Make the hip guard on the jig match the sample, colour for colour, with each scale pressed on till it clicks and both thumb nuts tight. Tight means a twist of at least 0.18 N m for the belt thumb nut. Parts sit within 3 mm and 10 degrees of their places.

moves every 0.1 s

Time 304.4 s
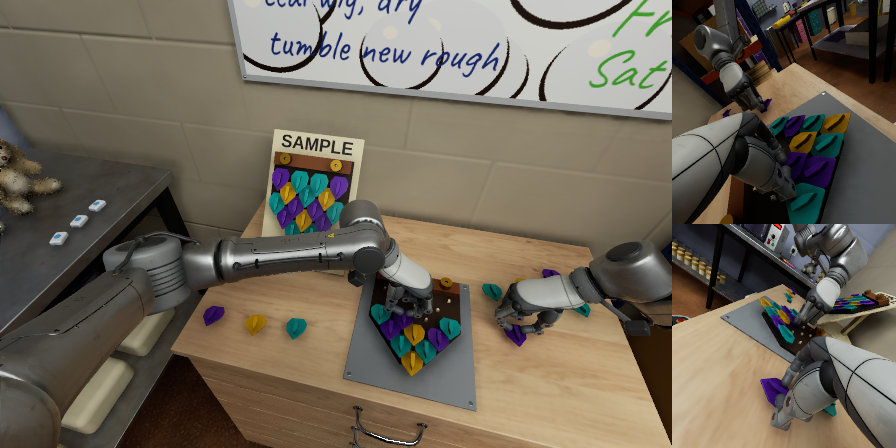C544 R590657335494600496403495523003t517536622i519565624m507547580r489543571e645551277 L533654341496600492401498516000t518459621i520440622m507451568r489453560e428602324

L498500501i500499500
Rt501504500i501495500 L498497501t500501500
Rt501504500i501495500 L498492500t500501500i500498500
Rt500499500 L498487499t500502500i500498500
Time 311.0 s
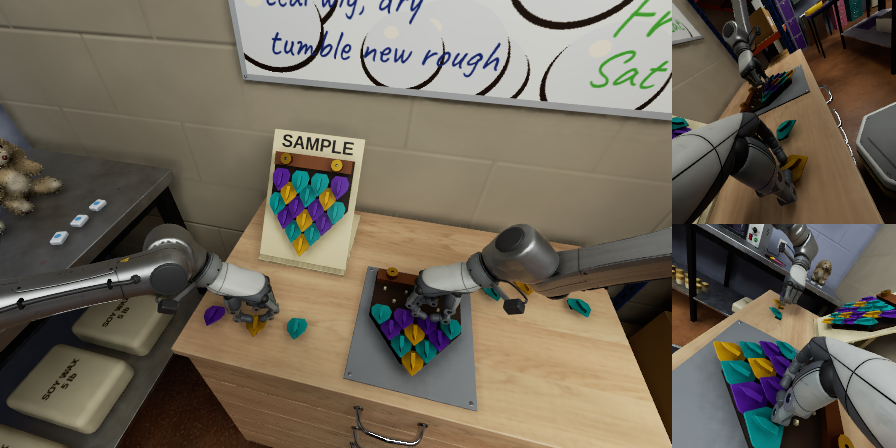C544 R545654339494599488405497530000t518540621i520559622m507548568r489547560e628551302 L458657338505600495401504489002t517463622i519437624m507453581r489457571e364588287

R502498500t500499500i499501500 Lt500500501i500505500
R501493500t500499500i500501500 Lt500501500i500505500
R501487499t500498500i500501500 Lt500499499i500501499
R507479500i500502500m500500501 L500499498t501488496i502509495m500500498r500500499
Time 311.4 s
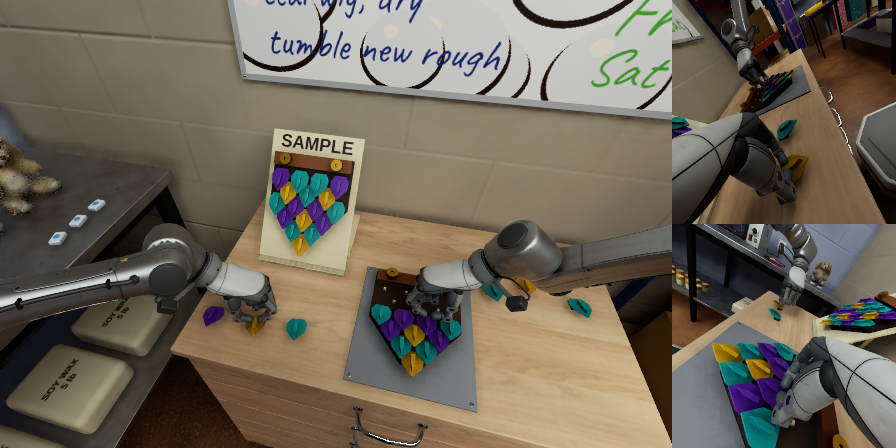C544 R546651339494599488405497530000t518539621i519561622m507548568r489547560e628548301 L457657337505600495401504489000t517463622i519441624m507453581r489457571e364588286

R515472504501500500500t500498501i500504501m500499506r500498505 L500498498t502478491i503516489m500500496r500500497
R528477510i499504501r500497507 L500493499t503475489i505522486
R542489515501500500500t499498501m500500506r500497507 L501488499t502477489m500500497r500500497
R549497518502500500500m500500503r500499506 L505478500t502480491i503520488m500500497r500500497
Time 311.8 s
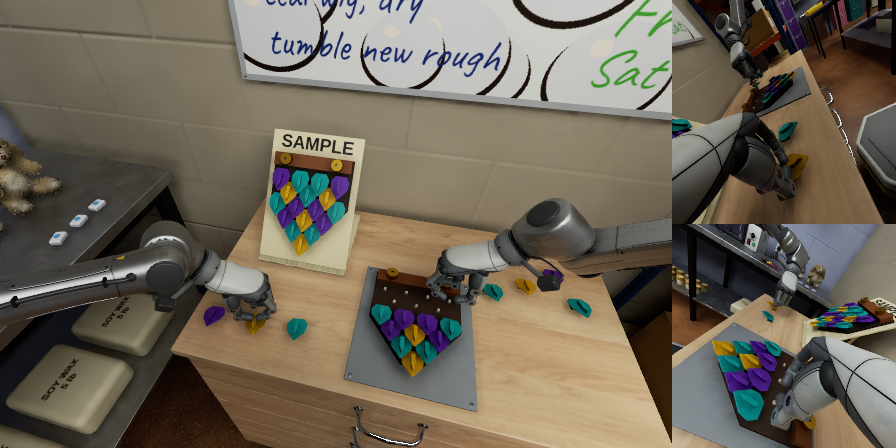C544 R558643344494599490405497530004t517537622i518566623m507547574r489544567e634542294 L457654337505600495401504489000t518459622i520441623m507453577r489456568e364586286

R551500518m500500502 L509468500499501500500t501485494i502514492m500500497r500500497
R551500518502500500500m500500502r500500503 L522471502499503500500t501488496i502510495m500500497r500500497
R550500518m500500502 L539482504499504501500t501488495i500512493m500500497r500499497
R549500518502500499500m500500502e503504496 L549491506499504501500t502486494i496512492m500500497r500499497
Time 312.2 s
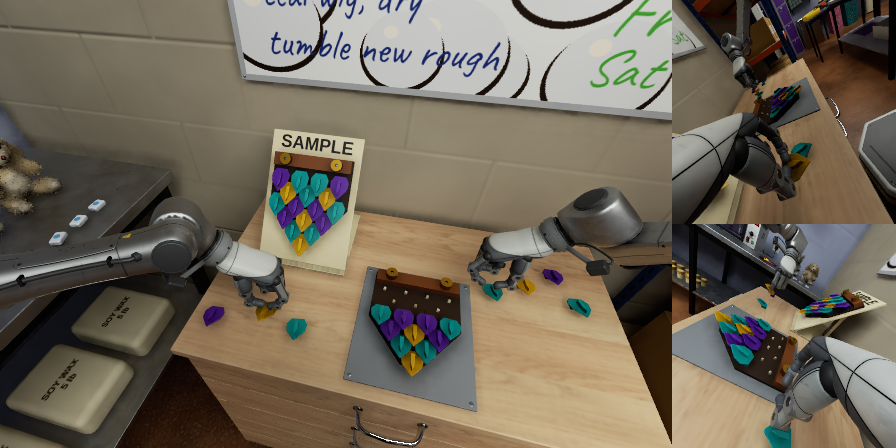C544 R580643353493599493405496530005t517535622i518566623m507547576r489543571e638546288 L467643339504600494400504493000t518459622i521441624m507453573r489456564e368585294

R549500519502501499500m500500502 L552496507500505501500t501490496i500510495m500500497r500499497
R547500518502501499500m500500502 L553498506500505501500t501489495i501510494m500500497
R544502515502500499500m500500502 L552499506500505501500t502487494i499513492m500499497r500499498
R534507512m500500502 L552499506500505501500t502484493i501515491r500498499
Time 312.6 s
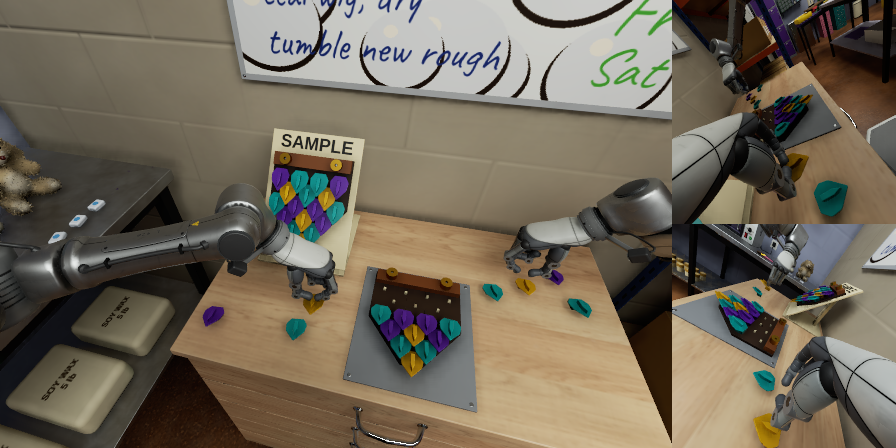C544 R601643361493600495405495530005t517535622i518566623m507547578r489543571e639549287 L490642342502600493400502500000t518459622i520441623m507452569r489455561e386592309

R522513508501500499500 L552499506500505501500t502481492i503517490
R510515504 L552499506500505501500t503479490i504519488
R502511500 L551499506500504501500t503477489i503522485e551500524
R499505499 L548499505501504500500t503477489
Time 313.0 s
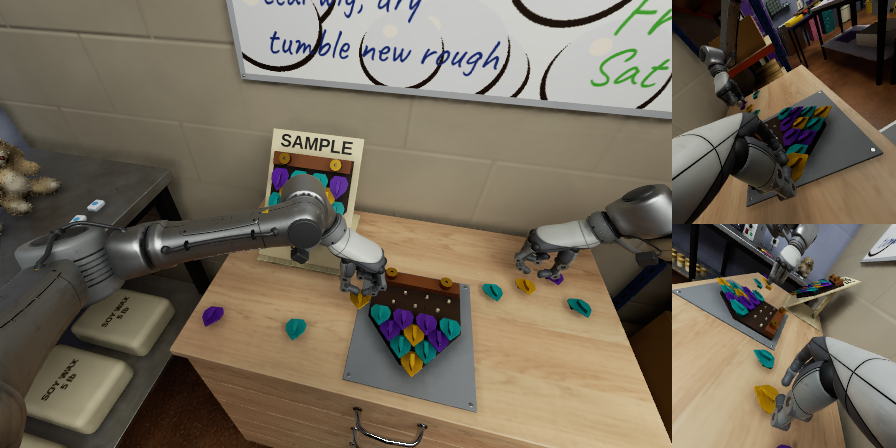C544 R607649363494600496405495530005t517535622i518566623m507547580r489543571e637554289 L513643346498600491400499508000t518459622i520441624m507452568r489453560e408594322

R499501498 L544501504501504500500t503476488
L534507504500503500500t503476488
R498499499 L521514502500502500500t503476488
L509515501t503476488
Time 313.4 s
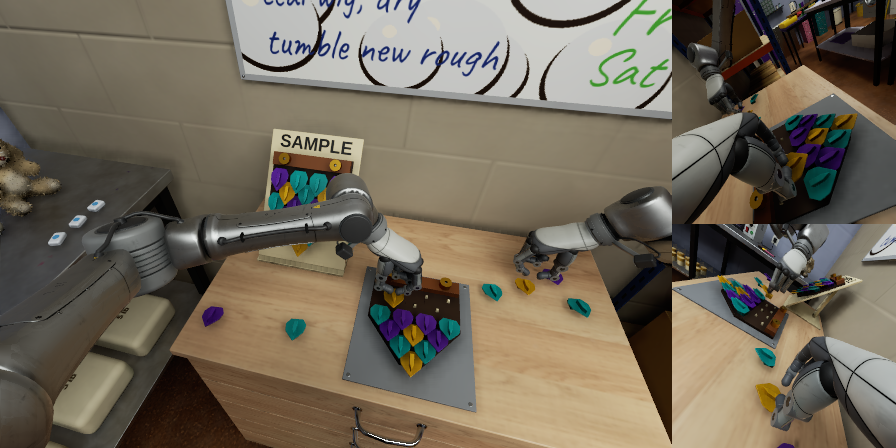C544 R607650363494600496405495530005t517535622i518566623m507547580r489543571e637555289 L529646348497599491401498513000t518459622i520441623m507452568r489453560e424595326

L501512500t503476488
L498506499501500499500t503476488
Lt503476488
L499500499t503476488
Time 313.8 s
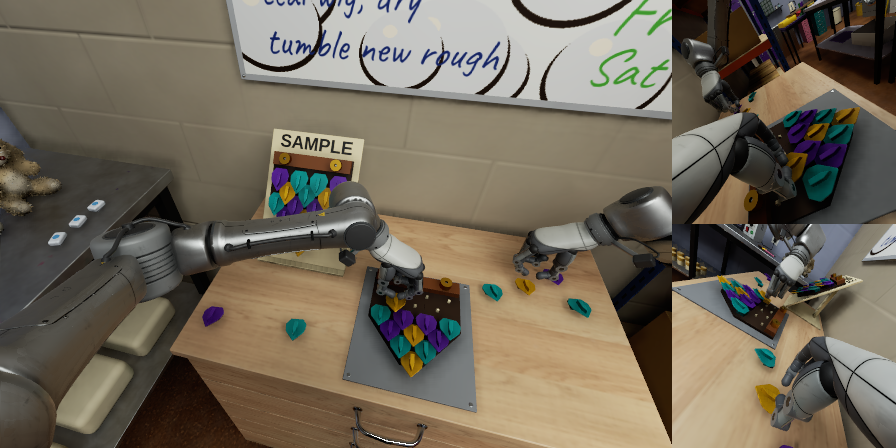C544 R607650363494600496405496530005t517535622i518566623m507547580r489543571e637555289 L529649348497600491401498513000t518459622i520441623m507452568r489453560e425597326

Lt503476488
Lt503476488
Lt503476488
R499498499 Lt503476488
Lt503476488
Lt503476488
Lt503476488
Lt503476488
Lt503476488
Lt503476488
R498498499 L498499499t503476488
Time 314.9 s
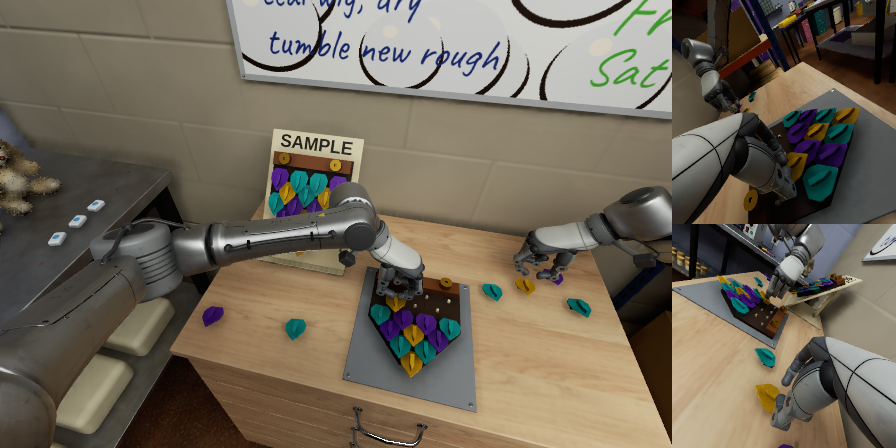C544 R607650363494600496405495530005t517535622i518566623m507547580r489543571e637555289 L529650348497600491401498513000t518459622i520441623m507452568r489453560e425597325

Lt503476488
Lt503476488
R498499499 Lt503476488
Lt503476488
R499501499 L499499499501501502500t503476488
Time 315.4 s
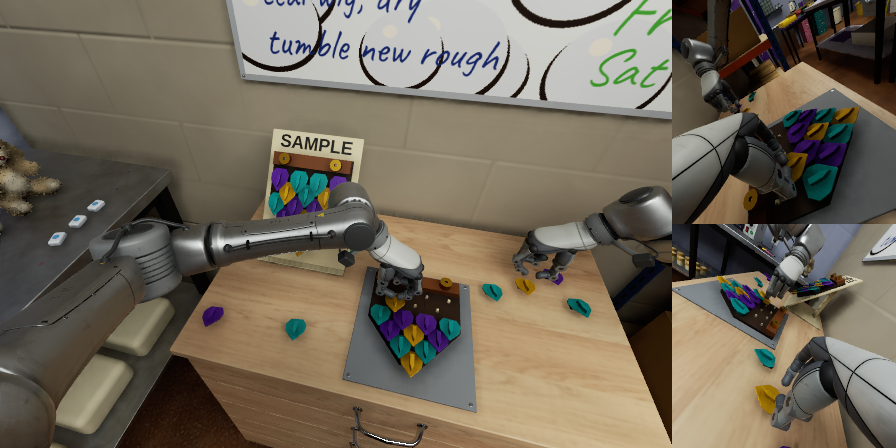C544 R606650364494600496405495530005t517535622i518566623m507547580r489543571e637554289 L529650348497600491401498513000t518459622i520441623m507452568r489453560e425597325

R498506499 L499501500502505506500t503476488
R497511499501499500500 L500503500502508509500t503476488
R498513499 L500504500t503476488
R498511499 L500505499t503476488
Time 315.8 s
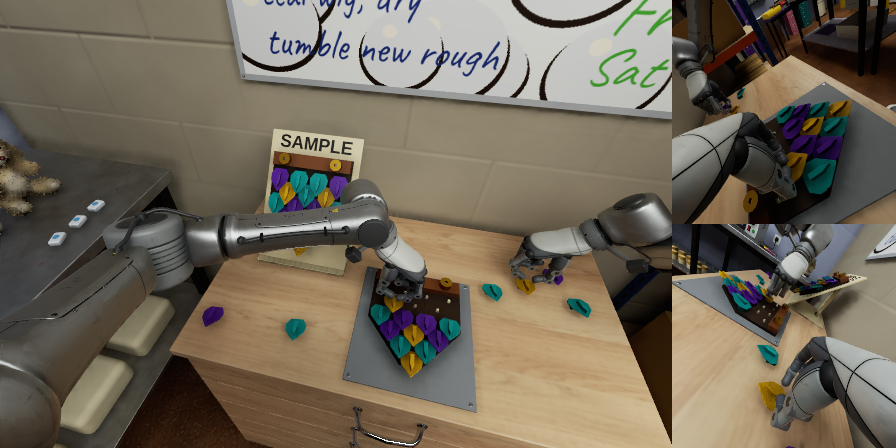C544 R606655364494600497405495529005t517535622i518566623m507547580r489543571e636558290 L529651349487599494403489521000t518459622i520441623m507452568r489453560e430594328

R497507499 L499504499t503476488
R498503499500500500500 L498504500t503476488
L499505500t503476488
L500505500t503476488
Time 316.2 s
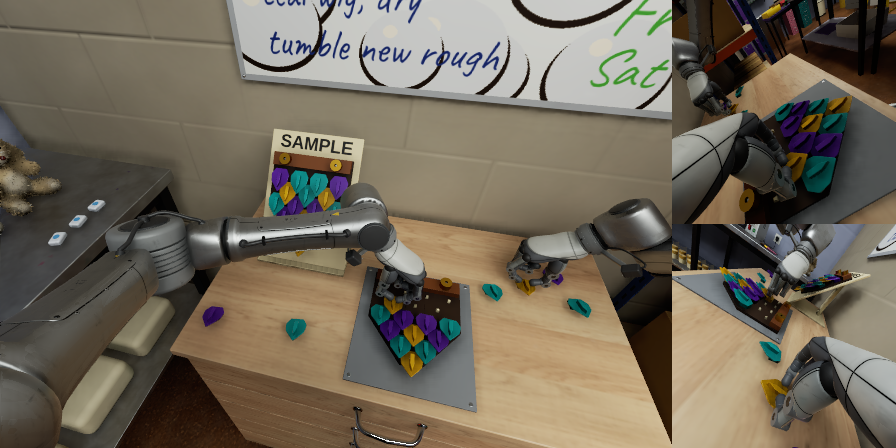C544 R606657364494600497404495529005t517535622i518566623m507547580r489543571e636560290 L529653349488599494403489521000t518459622i520441623m507452568r489453560e430595327

L500507501t503476488
L499509501t503476488i504521486
Lt503476489i504521487
Lt503476489i505521486
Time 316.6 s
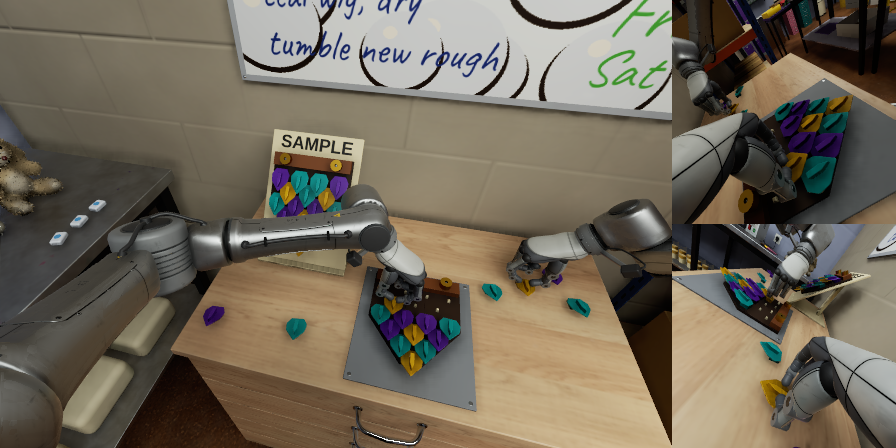C544 R606657364494600497404495529005t517535622i518566623m507547580r489543571e636560291 L530654350488599494403489520000t518460621i520442622m507452568r489453560e431595328

Lt503475489i504521487
Lt503475489
L498507501500500501500t503475489
Lt503475489
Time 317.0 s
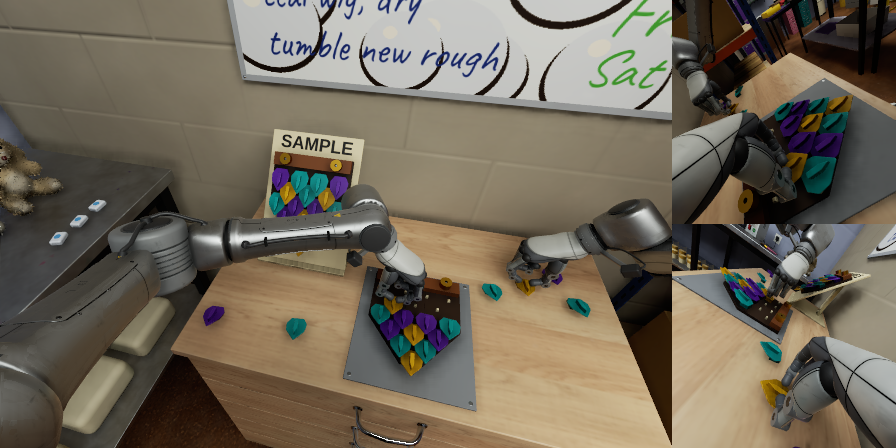C544 R606657364494600497404495529005t517536622i518566623m507547580r489543571e636560291 L530654350488599494403489521000t518461622i520442622m507452568r489453560e431595328

R500500500 Lt503475489
R500500501 Lt503475489
Lt503475489
R499500500t500499501 Lt503475489
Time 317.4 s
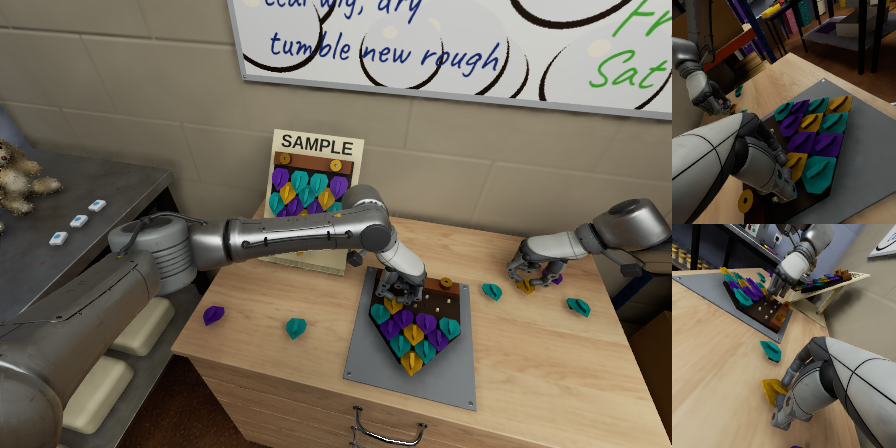C544 R606657365494600497404495529004t517536622i518566623m507547580r489543571e636561292 L530654350488599494403489521000t518461622i520442622m507452568r489453560e431595328

Lt503475489
Lt503475489
Lt503477490i504519488
Rt500504500i500496500 L498505501t501490497i502509496
Rt501505500 L498503501t500501500i500501500
Ri501495500 L498500501i500499500
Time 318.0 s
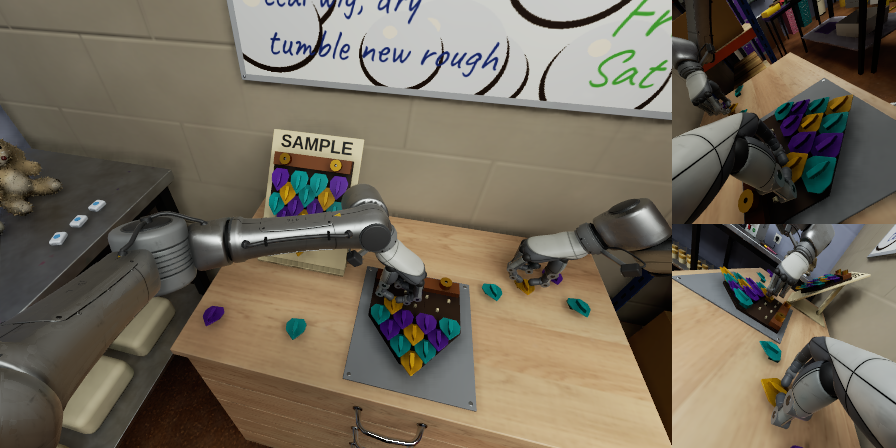C544 R606657364494600497404495529001t518538622i519564624m507547580r489543571e636560291 L529654349487599494403489521000t518461622i521442622m507452568r489453560e431595328

Rt501504500i501495500 L498497501t500501500
Rt500499500 L498492500t500501500i500499500
Rt500501500i500499500 L498486499t500502500i500498500
R499499498t501511496i501491495m500500498r500500498 L492479497500500499500
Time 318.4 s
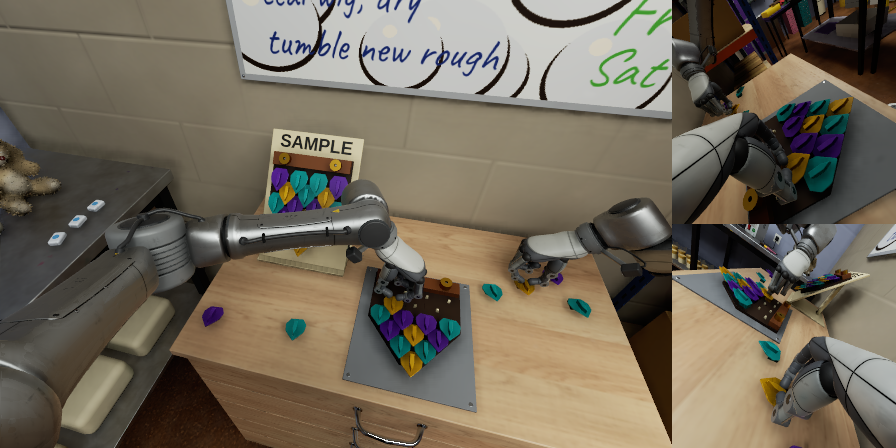C544 R606657364494600497404495529000t518539622i519561624m507547580r489543571e636560290 L529651349487599494403488521001t518463622i520440622m507452568r489453560e430593328

R499498498t502521491i503483489m500500496r500500497 L483474495500499498500i499495500m500501505r500502505
R499494499t503524488i505479486r500500497 L469479491500497497500i499496501m500502508
R499488499t502523489m500500497r500500497 L455489488500495496500t500501501i499496501m500501509r500501506
R496478498t502520491i503481489m500500497r500500497 L448497486500494496500m499500507r500501506
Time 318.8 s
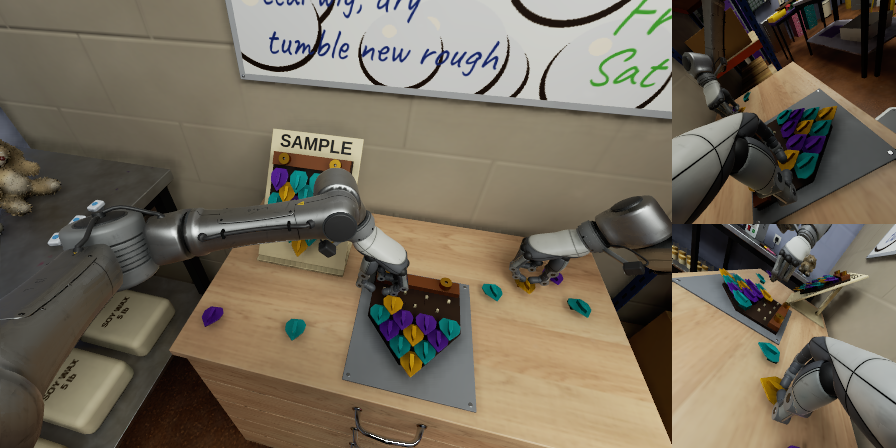C544 R606655364494600497405495529000t518542622i519560623m507547576r490543568e636558290 L516643346492600495402493516004t517464622i519435623m507454575r489455565e414592325

R493468497t501515494i503486493m500500497r500500497 L447500486499494496500r500501505
R481470492t501510496i502490495m500500497r500500497 L447500486499494495500r500501504
R465479487499500499500t501512495i501488494m500500497r500501497 L447500486499495495500m500500502e446495470
R455489484t501514494i500486492m500500497r500501497 L449502486500495496500
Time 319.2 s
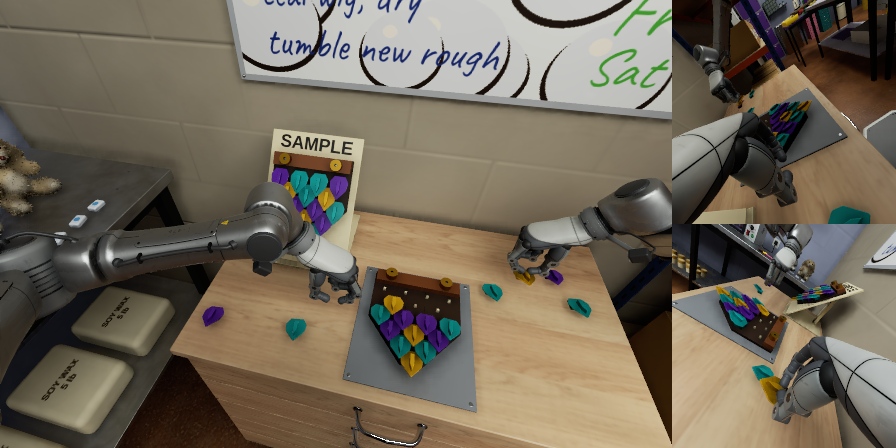C544 R597643361495600496404496529000t518542622i520560623m507547572r490544564e639548287 L494642340500600495400500507005t517465622i519434624m506453579r489456571e389592312

R452495484499500500500t502517493i503484491m500500497r500501497e495487506 L453503488500495496500
R452499483498500500500t502520491i504482489m500501497r500501498e493490509 L464509490499496497500
R452499482498500499500t503522489i505479487 L477516493
R453499482t503523488i505478486m500501499r499502499 L488516497500499500500
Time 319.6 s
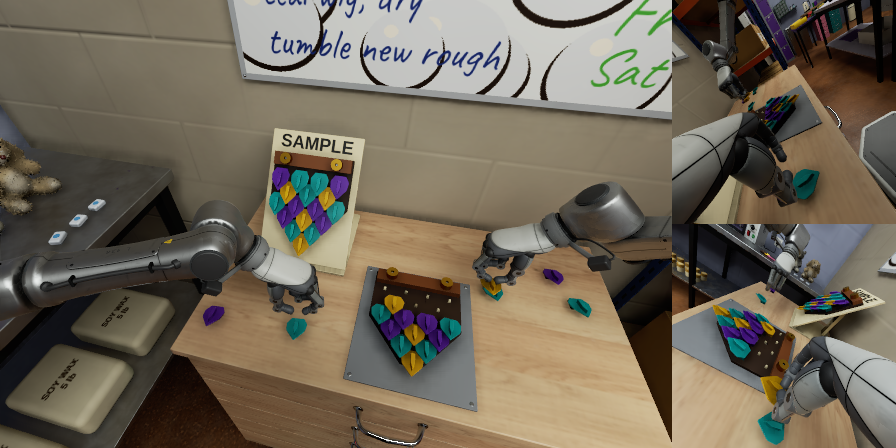C544 R577642353497600494405498530000t518542622i519560623m507548568r489545561e637543290 L479646335505600495400505502005t517465623i519434624m507453580r489456571e375590300

R453499483499500500500t503523488m500501499 L496512499500499500500
R455501483499500500500t503523488 L500506499
R459503484499499499500t503523488 L500502498
R469508488t503523488
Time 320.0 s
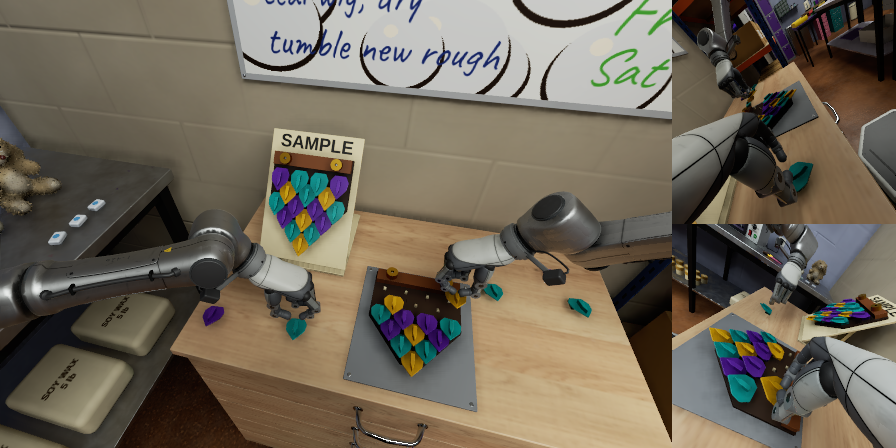C544 R557643345498600493404500529000t518542622i519560623m507549567r489547560e631540296 L478650335505600495400505501005t517465623i519434624m507453580r489456571e375592298

R481514493500500500500t503523488
R491515496t503523488
R498510498t502518492i504483491r500500499
R500505498t501512495i502489494m500500499r500501499
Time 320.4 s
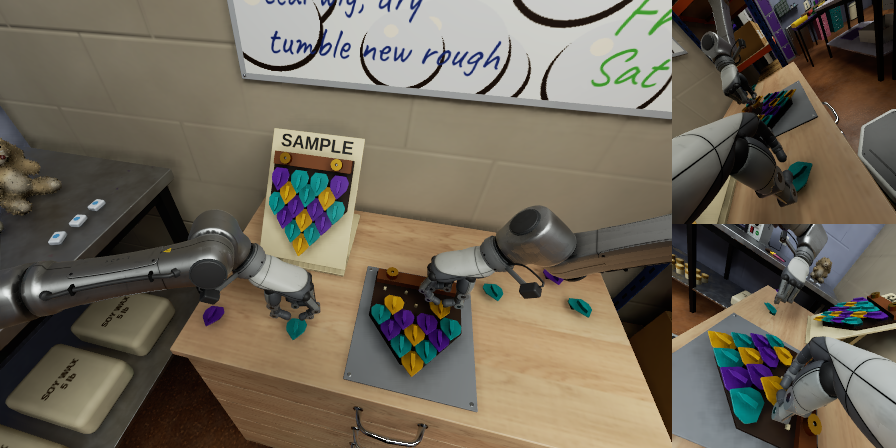C544 R552649344498600492404500529000t518542622i519560623m507549567r489547560e628544300 L478650335505600495400505501005t517465623i519434624m507453580r489456571e375592298

Rt501510495i502490495 L500499499
Rt501511495
Rt501511495m500500501r500499501
Rt501511496
Rt501511496
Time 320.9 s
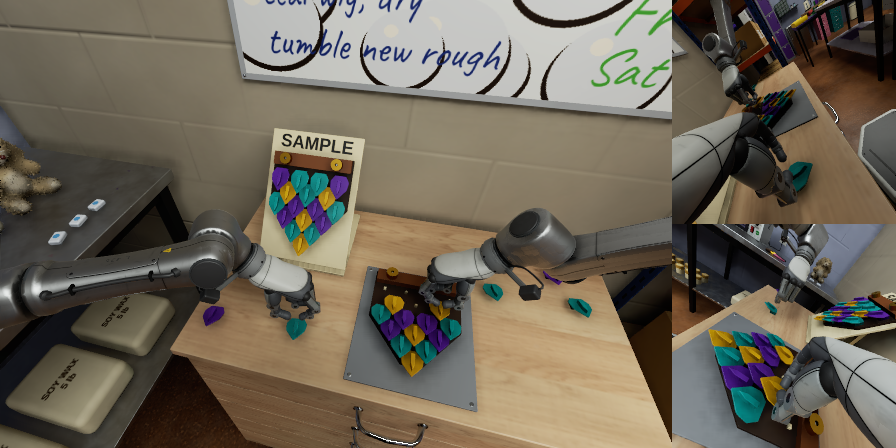C544 R552649344498600493404500529000t518542622i519560623m507549567r489547560e628544300 L478650335505600495400505501005t517465623i519434624m507453580r489456571e375592298

Rt501511496
Rt501511495
Rt501511495
Rt501511495
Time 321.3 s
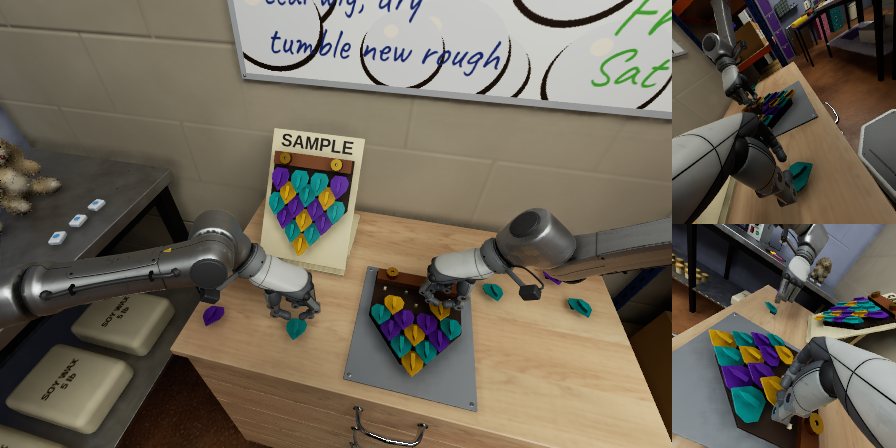C544 R552649344498600493404500529000t518542622i519560623m507549567r489546560e628544300 L478649335505600495400505501005t517465623i519434624m507453580r489456571e375592298

Rt501511496
Rt501511496
Rt501511496
Rt501511495 L501500499
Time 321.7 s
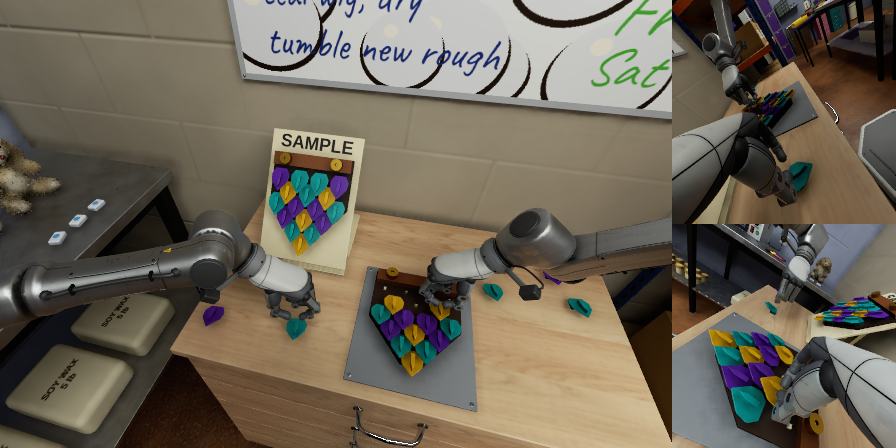C544 R552649344498600493404500529000t518542622i519560623m507549567r489546560e628544300 L478650335505600495400505501005t517465623i519434624m507453580r489456571e375592298

Rt501511495
R501499498t501511495
Rt501511496
R500499499t501511496
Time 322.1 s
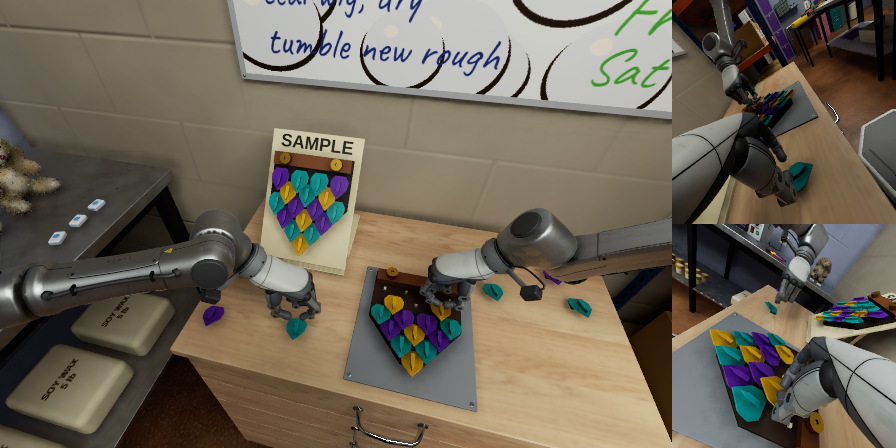C544 R552649343498600493404500529000t518542622i519560623m507549567r489546560e629544299 L478650335505600495400505501005t517465623i519434624m507453580r489456571e375592298

R499500499t501511495 L500501499
R500502499501499498500t501511495 L500506500
R501505499502498497500t501511495 L500511500500501500500
R500505500t501511496 L500513500
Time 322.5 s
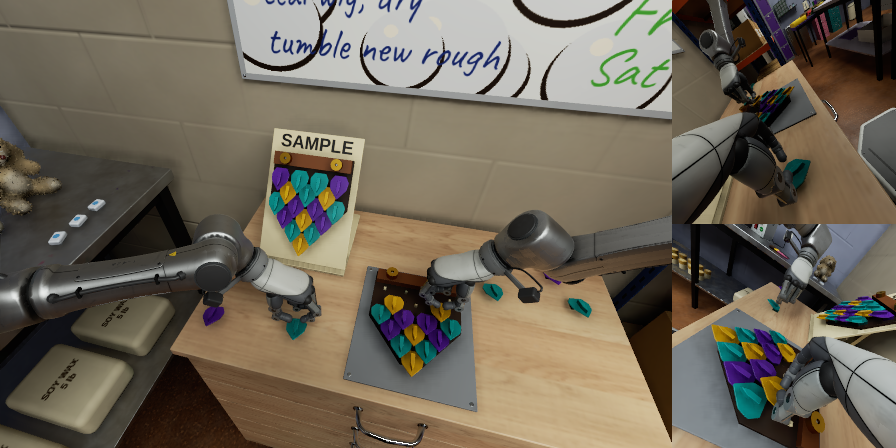C544 R553651344501600494404502528000t518542622i519560623m507549567r489546560e628544300 L478653335505600495400505502005t517465623i519434624m507453580r489456571e376593298

R500505499t501511496 L500511500
R500505499t501511495 L500507499
R500505500t501511495 L500504499
R500505500t501511495
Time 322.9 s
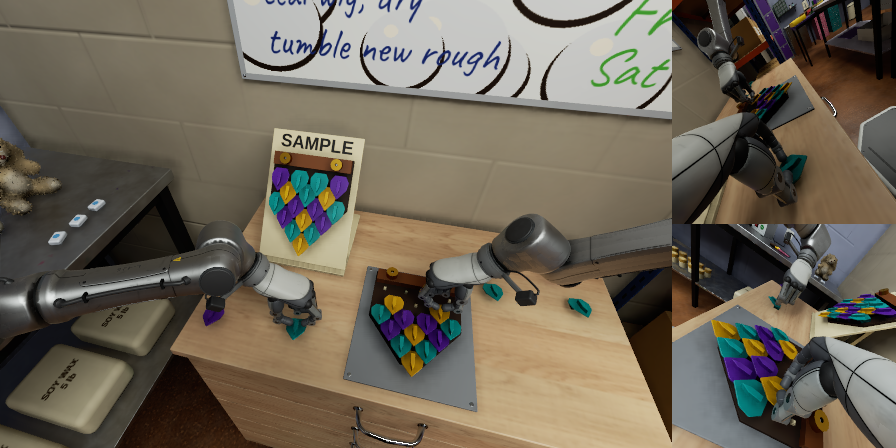C544 R553653344501600494404502528000t518541622i519560623m507549567r489546560e627546301 L479656336505600495400505502005t517465622i519434624m507453580r489456571e376595298

R500506500t501513495i502489495 L500500499
R501508500t501516494i502487494
R502509500t502519493i503485493
R502508501500500499500t502520491i504482490
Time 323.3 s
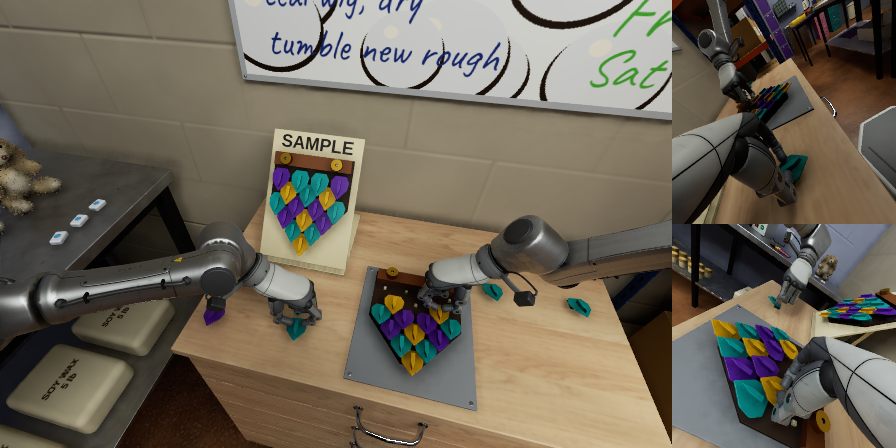C544 R553654345500600494404502528000t518541621i519559622m507549567r489546560e628548302 L479657336505600495400505502005t517465622i519434624m507453580r489456571e377596299

Rt502523490i504480488
Rt503524489i505479487
Rt503524490
Rt502524490i504479488
Rt503525489
Rt503525489
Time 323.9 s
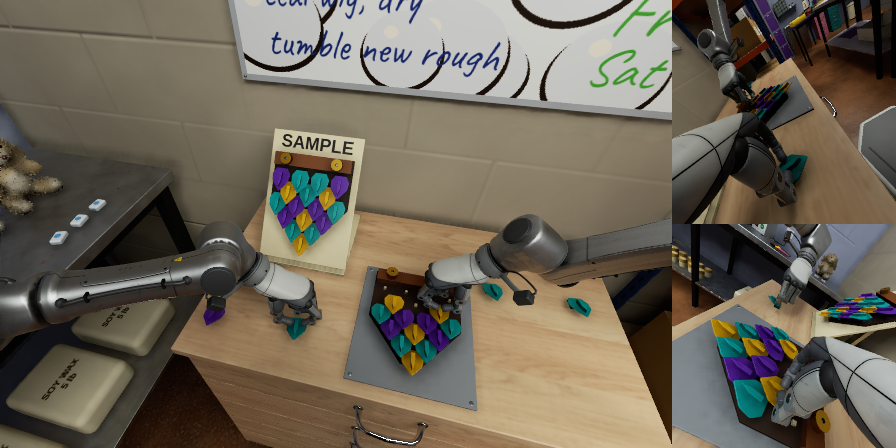C544 R553654345501600494404502528000t518540621i520559622m507549567r489546560e627547302 L479657336505600495400505502005t517465622i519434624m507453580r489456571e377596299

Rt503525490 L501500501
Rt503525490
Rt503525490
Rt503524489
Rt502522490i503481489 Lt500499500
R502506500t501510497i501491496 Lt501496500i500504500
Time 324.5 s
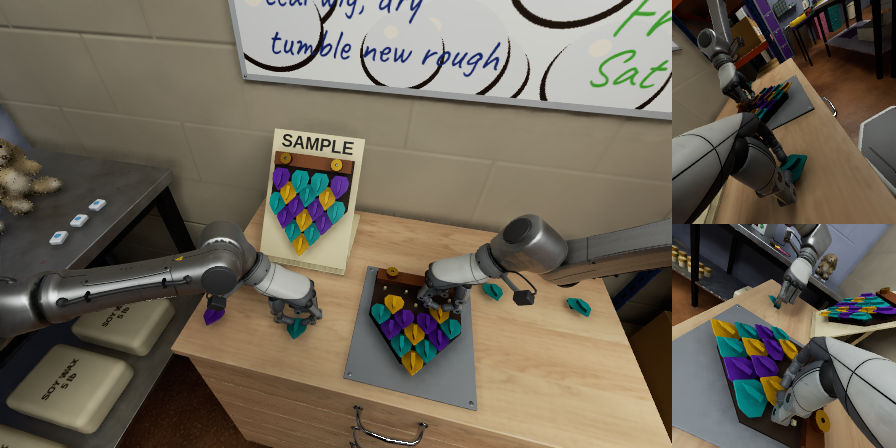C544 R553654345501600494404502528000t518541621i520559622m507549568r489546560e627547302 L479657336505600495400505502005t517464622i519434624m507453580r489456571e377596299

R502503500t500500501i500500501 Lt501495500i500505500
R502501500t500499500i500501500 Lt501495500i500505500
R502498500t500499500i500501500 Lt501495500i501505500
R501493500t500499500i500501500 Lt501495500i500503500
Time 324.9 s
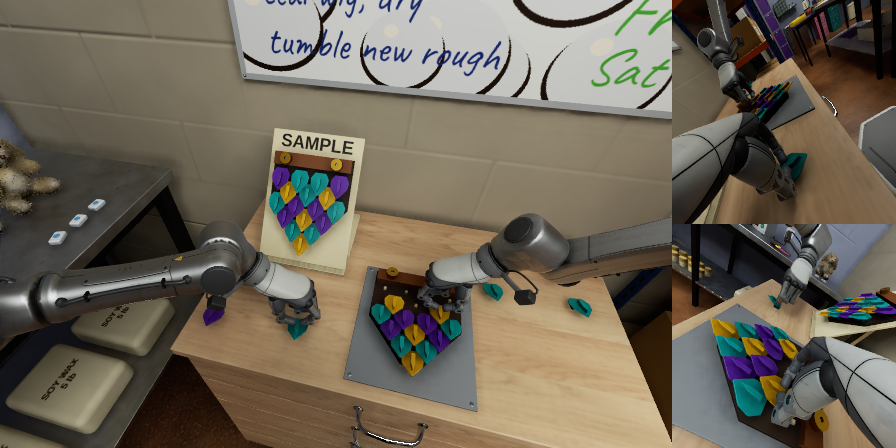C544 R553653344501600494404503528000t518539621i520561622m507549568r489546560e627546301 L479656336505600495400505502000t518459623i519438624m507453580r489456571e377595298

R501487499t500498500i500501500 Lt501494498i501506497m500500499r500500499
R507479500 Lt502485493i503515491m500500497r500500497
R516473504501500500500t500498500i499503500m500499505r500498505 L500498498t503477488i505522485m500500496
R529478509502499501500t500498501i499504501m500498508r500499506 L500493498t503477488i504522485r500500497
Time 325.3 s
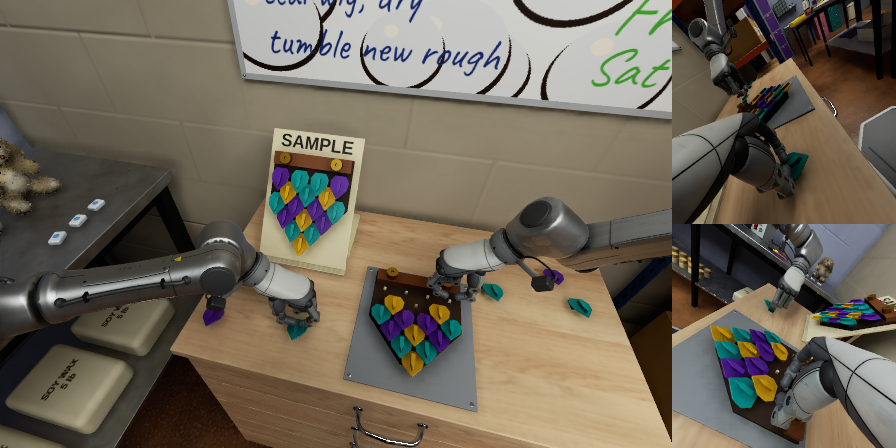C544 R558644346501600496404502527002t518537621i519563622m507548570r489545563e629540298 L479656336505600495400505502000t518458622i521440623m507453577r489456568e377595298

R542489513502499501500m500499509r501499506 L500488499t503477488i503522486m500500497r500500497
R550497515502499501500i499502501m500500507r501499506 L504478500t503476488i504522486m500500497r500500497
R551500516502499501500t500499500m500500505 L510467501t503476488m500500497r500500497
R551500516502499501500r500499504 L524470503499502500500t503476488m500500497r500499497
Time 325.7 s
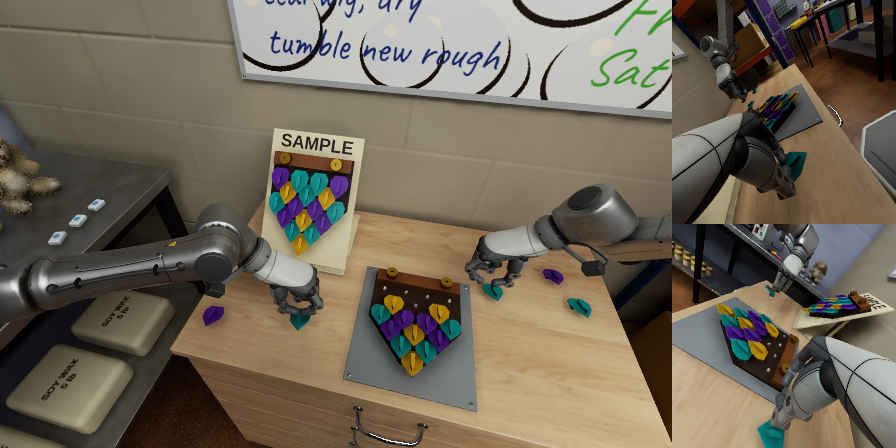C544 R579642354499600499403499526004t517536622i518566623m507547579r490544570e637542290 L482645336504600495400505502000t518458622i519440623m507453573r489456565e376591301

R550500516502499500500 L540482506499503501500t503476488m500500497r500499497
R551500516502499500500 L550492507499503501500t503476488m500500497r500499497
R550500516502499500500 L553497507499503501500t503476488m500500497
R549499516503499500500 L553499507500503501500t503476488m500499497r500499498
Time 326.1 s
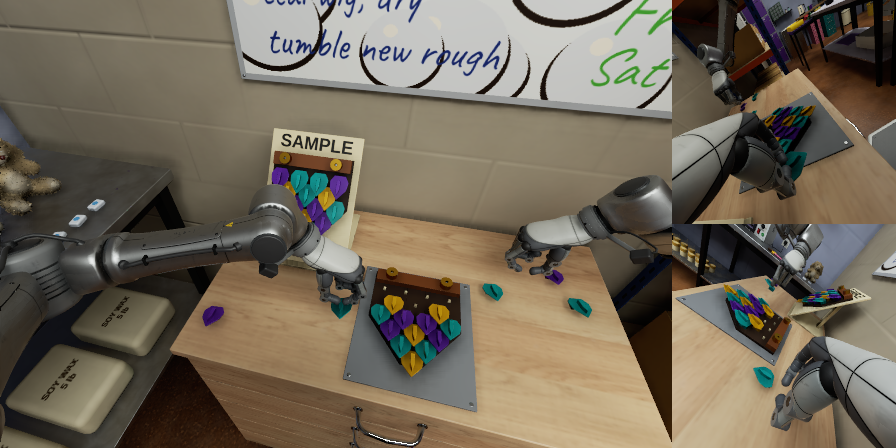C544 R602643362498600502403497524005t517536622i518566623m507547580r489544571e639547286 L504642340502600492400503507000t518458622i519440623m507453570r489455561e394594314

R549499515503500500500 L552499506500503501500t503476488
R547500514503500500500 L552499507500503501500t503476487m500499499r499498499
R544502513502499500500 L552499507501503501500t503476487m500499499
R533507511 L549500507501503501500t503476488
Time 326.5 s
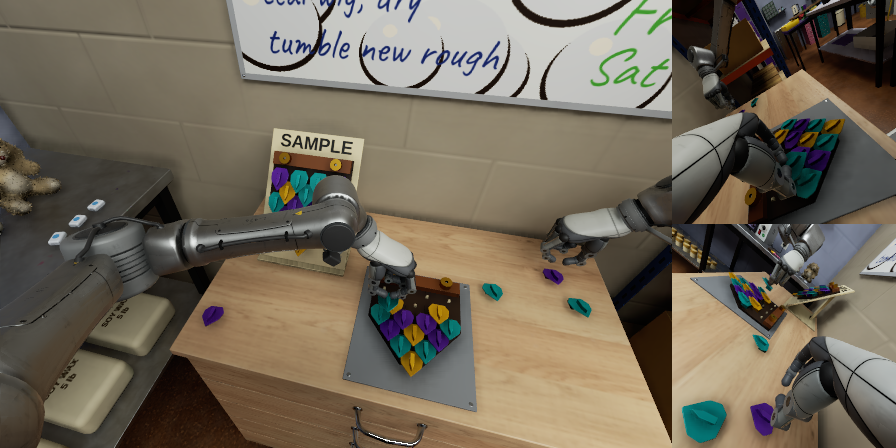C544 R622643369496600505403495523005t517535622i518566623m507547580r489544571e638554287 L527642344499600492401500512000t518458622i519440623m507452568r489453560e417595324

R520513507501500499500 L546502506t503476488i504522487
R509514503501500499500 L535507504500501500500t503476488
R502511500 L522513502t503476487
R499506499 L510515501501501499500t503476487i504522486
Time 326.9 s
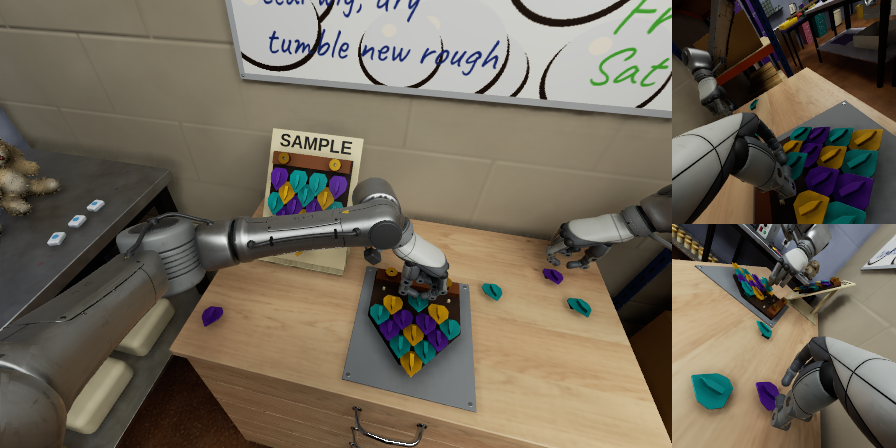C544 R626649370496600506403495523005t517535622i518566623m507547580r489544571e635562290 L540647346498600491401499514000t518458622i520440623m507451567r488453560e433596327

L502512500t503476487
L499506500t503476487
Lt503476487
L499500499t503476487
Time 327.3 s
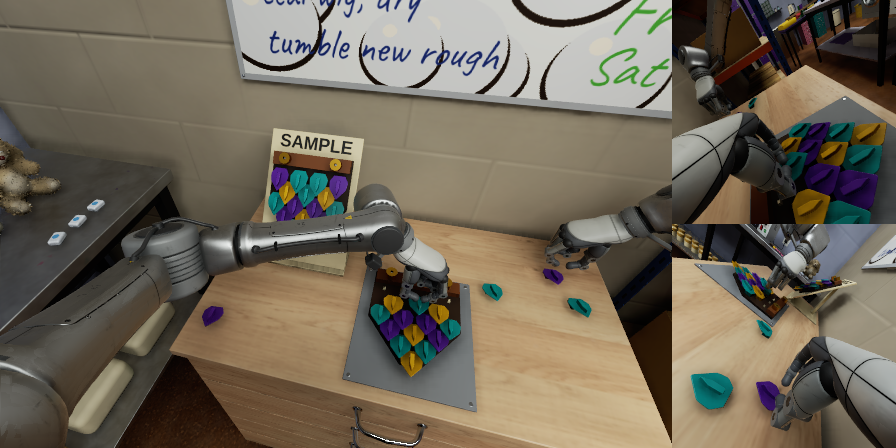C544 R626650370497600506403495523005t517535622i518566623m507547580r489544571e635562290 L541649346498600492401500515000t518458622i520440623m507451567r488453560e435597327

Lt503476487
Lt503476487
Lt503476487
Lt503476487
Lt503476487
Lt503476487
Lt503476487
Lt503476487
Lt503476487
R498498498 Lt503476487
R497498498 L498498498t503475487
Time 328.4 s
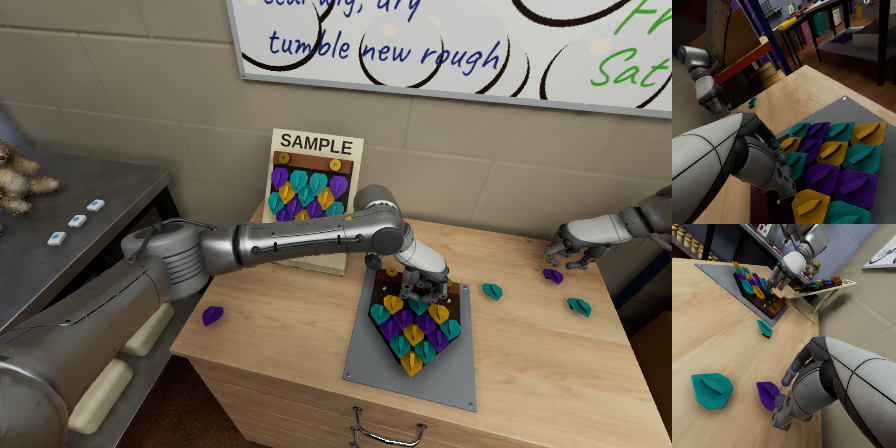C544 R626650370497600506403495523005t517535622i518566623m507547580r489544571e635562290 L541649346498600492401500514000t518458622i520440623m507451567r488453560e435598326

Lt503475487
L498499499t503475487
R499498499 Lt503476487
Lt503475487
R498500499 L499500499501500501500t504475487i504521487
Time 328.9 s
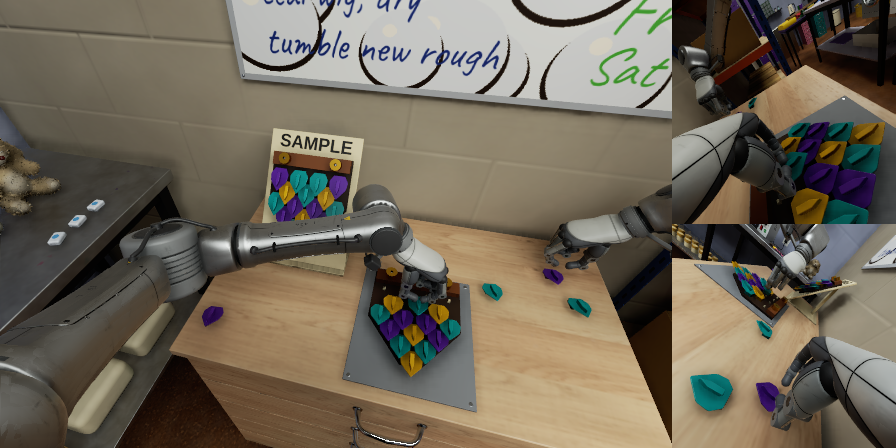C544 R626649370497600506403495523005t517535622i518566623m507547580r489544571e636562290 L540649346498600492401499514000t518458622i520440623m507451567r488453560e434597326

R497506499e494506507 L499503499502503504500t504475487
R496511500 L498505499502504505500t504475487
R496512501 L499505499t504475487
R497511500 L499505500501501501500t504475487
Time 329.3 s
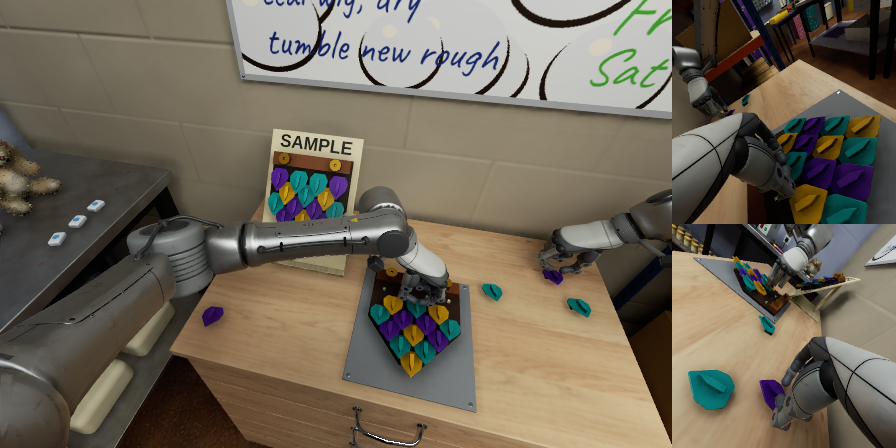C544 R624655371496600506403495523005t517535622i518566623m507547580r489544571e634565292 L540652346493600494402494518000t518458622i519440623m507451567r488453560e437596327

R498507499 L499505500t504475487
R499503499 L499504499500500500500t504475487
L499504500t504475487
L499506501t504475487
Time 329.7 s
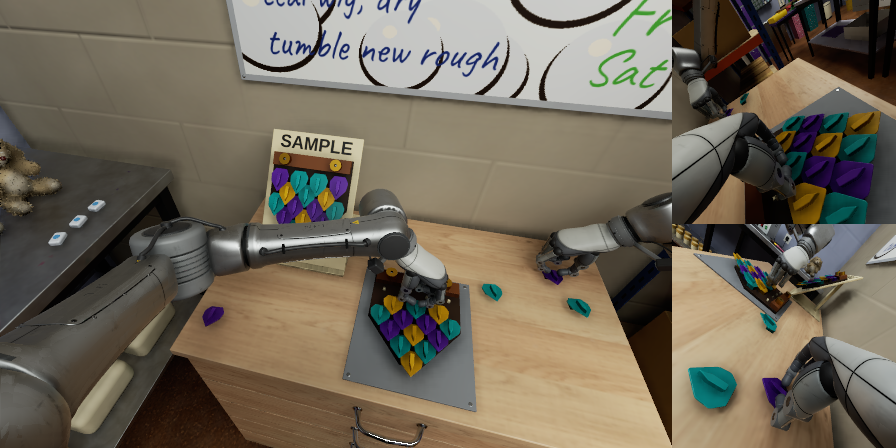C544 R625657371496600506403495523005t517536622i518566623m507547580r489544571e633567293 L540654347493600494402494518000t518458622i519440623m507451567r488453560e438597327

L499509501t504475487
R499500499 L499510501t504475487
Lt503476488i505522486
L499509502t503476488
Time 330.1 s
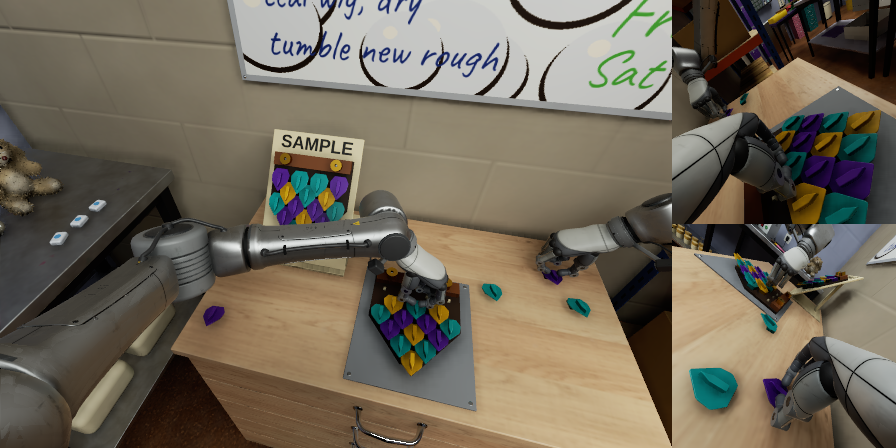C544 R625657372497600506403495523004t517536622i518566623m507547580r489544571e633567294 L541654347493600495402494519000t518459622i519441622m507451567r488453560e438598328

Lt503475489
Lt503475489
Lt503474489
Lt503474489
R499500501 Lt503474489
Lt503475489
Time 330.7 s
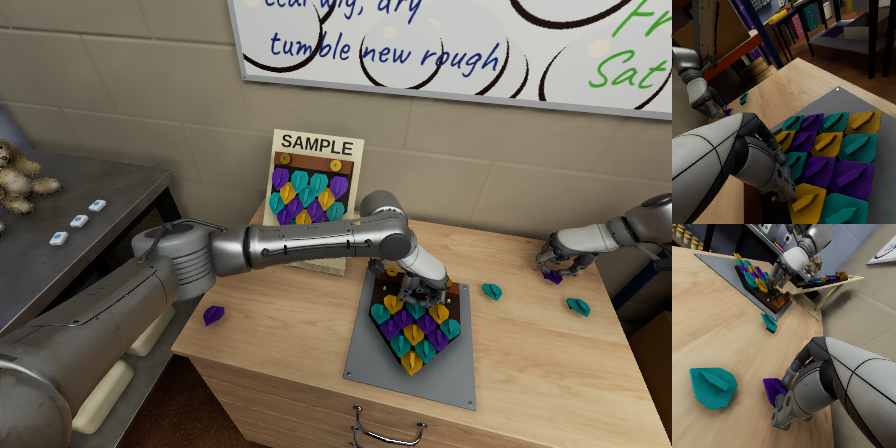C544 R625657372497600506403495523004t517536622i518566623m507547580r489544571e633568294 L541654347493600494402494519000t518460622i519441622m507451567r488453560e439598328

R500500501 Lt503474489
Lt503474489
R499500500 Lt503474489
Lt503477490i504519489
Rt500503500i500496500 L498506502t501489496i502509496
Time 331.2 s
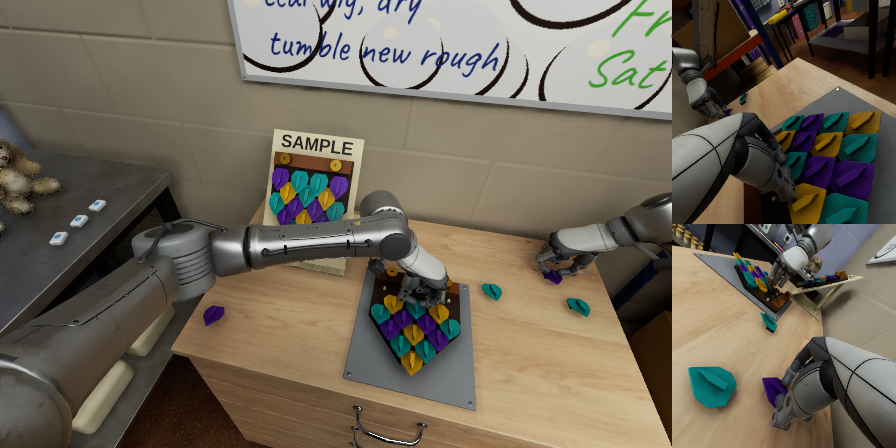C544 R625657372497600506403495523004t517536622i518566623m507547580r489544571e633568294 L541654347493600494402494519000t518460622i519441622m507451567r488453560e439598328

Rt501504500 L498504502t500501500i500501500
Ri501495500 L498501502i500499500
Rt501504500i501495500 L498498502t500501500i499499500
Rt500499500 L498492501t500501500i500499500
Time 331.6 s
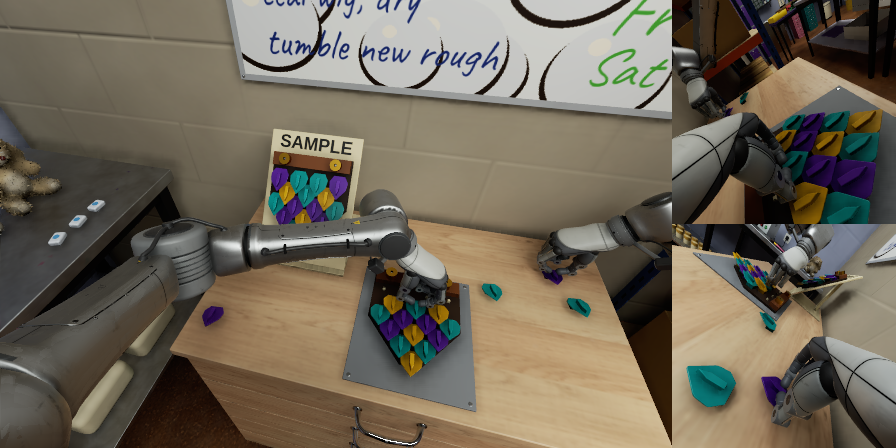C544 R625657372496600506403495523000t518539622i519562624m507547580r489544571e633567293 L540654347493600494402494518000t518461622i519439622m507451567r488453560e438597327

Ri500495500 L498486499t500502500i500499500
Rt500502499i500499499 L490478498i500498500
R499498498t501513496i501491495m499500498r500500498 L479472498500499499500t500502500i499496501m500501505r500502505
R499494498t503522491i504484489m500500496r500500497 L464478498500498499500m500501506r501503507e464489501
